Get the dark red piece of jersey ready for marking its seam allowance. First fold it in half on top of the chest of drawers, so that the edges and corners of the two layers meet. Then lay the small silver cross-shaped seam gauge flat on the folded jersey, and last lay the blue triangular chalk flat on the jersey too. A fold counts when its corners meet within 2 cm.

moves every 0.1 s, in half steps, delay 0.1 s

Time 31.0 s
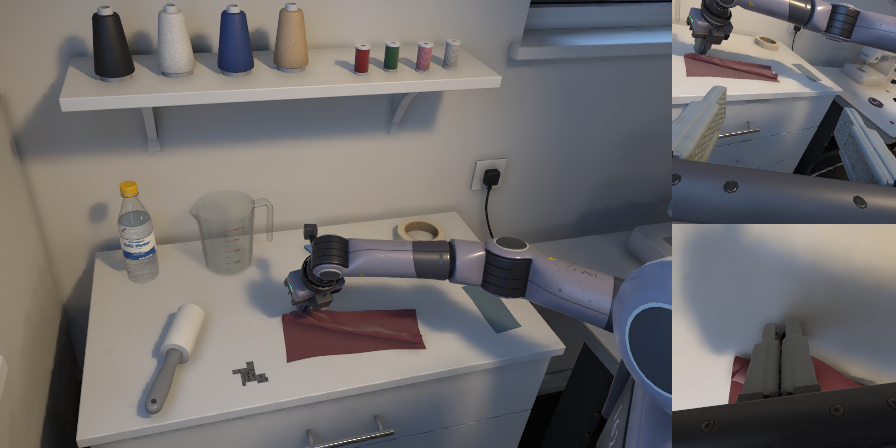C534 R493692460477587543589500546006e578643433 L516655343530507595595487471094e539694250

hold
R500502500
R501486494499500498500
R502468486
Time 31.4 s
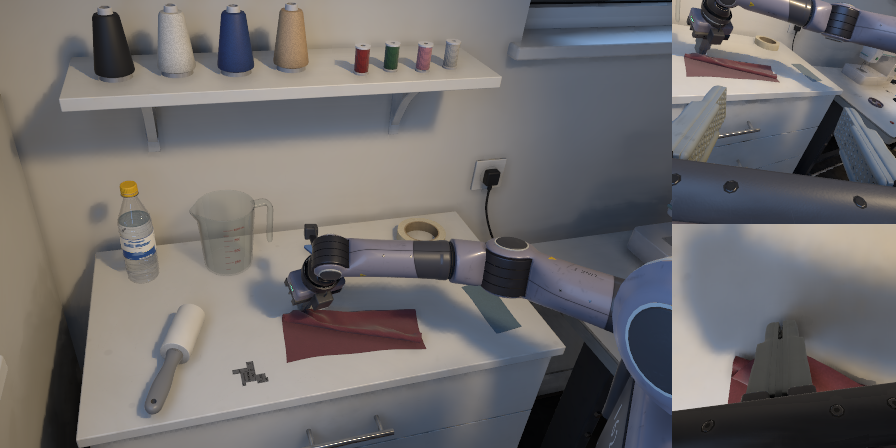C534 R493692460477587543589501546002e578643433 L516655344530507595595487471094e539694250

R500452475
R501452465
R499466454
R497482446498500500500
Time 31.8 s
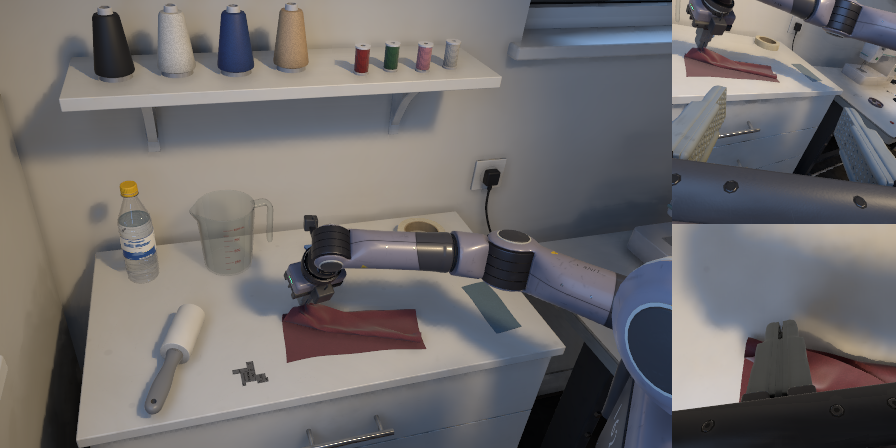C534 R493684455478588543589500546002e578639434 L515655344530507595595487471094e539694250

R494502441
R492518442499498498500
R493530453499498498500
R493532461
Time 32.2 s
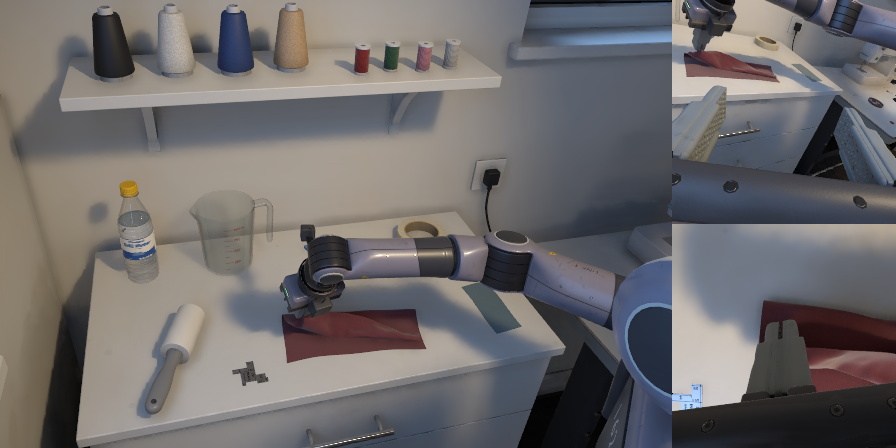C534 R492683443478588542589500547002e576639431 L515655344530507595595487471094e539694250

R495532470
R494532476
R497520487
hold
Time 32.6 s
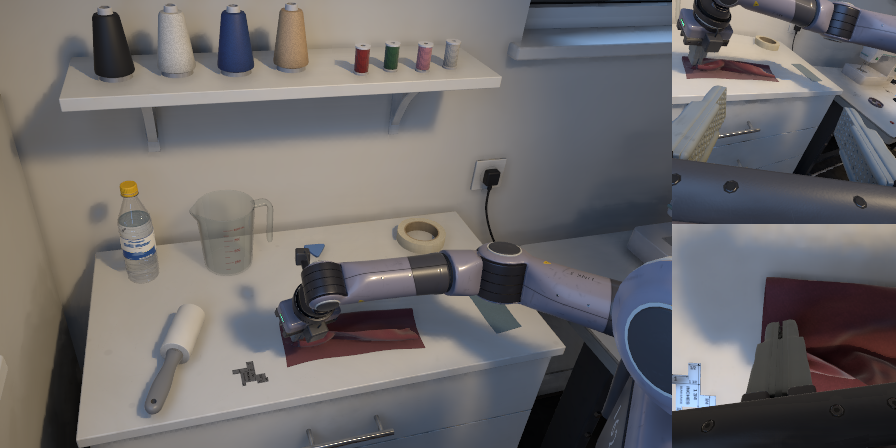C534 R491690436478588541588500547002e574643428 L515655344530507595595487471094e539694250

hold
hold
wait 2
R500500502
hold
